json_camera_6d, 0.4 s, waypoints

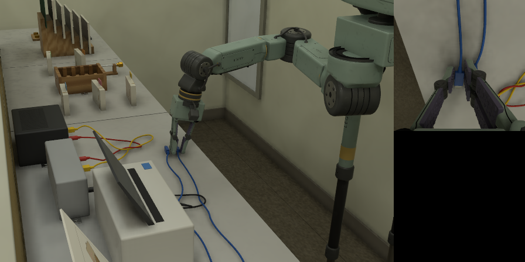R -53 45 1532, -22 92 33, -94 -11 -31, 17. Base. Camera 666, 1 -92 -39
{"arm": {"position": [-0.053, 0.045, 1.532], "rotation": [0.247, 0.383, -0.890, -0.945, -0.110, -0.309], "gripper": 0.017}, "base": [0.000, 0.000, 0.000]}

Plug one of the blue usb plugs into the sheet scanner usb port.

{"arm": {"position": [-0.054, 0.046, 1.532], "rotation": [0.247, 0.385, -0.889, -0.945, -0.105, -0.308], "gripper": 0.009}, "base": [0.000, 0.000, 0.000]}
